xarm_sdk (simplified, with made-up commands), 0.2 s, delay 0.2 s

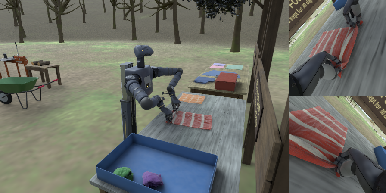R 377 -109 821, 1 0 -100, 100 0 1, 1, tips 12 40 125, 24 56 123, 8 56 128, -10 43 56, -22 42 51. L 351 132 823, 1 0 -100, -82 57 -1, 0, tips 21 -50 121, 27 -63 127, 5 -42 118, -11 -43 56, -22 -42 51. Base. Camera 925 -1568 1616, -44 83 -34, 88 47 -2
right.set_servo_cartesian([377.0, -109.3, 820.6, 179.5, 0.1, 90.0])
right.set_gripper_position(9)
right.move_thumb(11.8, 40.2, 124.6)
right.move_index(23.8, 56.3, 123.5)
right.move_middle(7.6, 56.1, 127.6)
right.move_ring(-10.2, 42.7, 55.8)
right.move_little(-21.9, 41.6, 50.7)
left.set_servo_cartesian([350.6, 131.6, 823.1, -179.6, 0.2, -124.9])
left.set_gripper_position(0)
left.move_thumb(21.0, -49.8, 121.0)
left.move_index(27.0, -62.9, 126.7)
left.move_middle(4.5, -41.7, 117.5)
left.move_ring(-10.5, -42.8, 55.7)
left.move_little(-21.9, -42.0, 51.0)
base.move(0.0, 0.0, 0.0)

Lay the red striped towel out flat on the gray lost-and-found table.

right.set_servo_cartesian([372.3, -109.4, 819.8, 180.0, 0.7, 90.0])
right.set_gripper_position(209)
right.move_thumb(15.2, 24.0, 124.5)
right.move_index(24.0, 68.8, 125.6)
right.move_middle(6.6, 69.4, 125.4)
right.move_ring(-10.2, 40.7, 64.0)
right.move_little(-21.9, 39.3, 56.8)
left.set_servo_cartesian([349.5, 132.2, 820.2, -180.1, 0.2, -125.1])
left.set_gripper_position(4)
left.move_thumb(20.7, -76.9, 103.4)
left.move_index(20.0, -38.1, 116.3)
left.move_middle(4.7, -40.9, 117.2)
left.move_ring(-10.8, -43.0, 55.3)
left.move_little(-21.2, -41.8, 51.3)
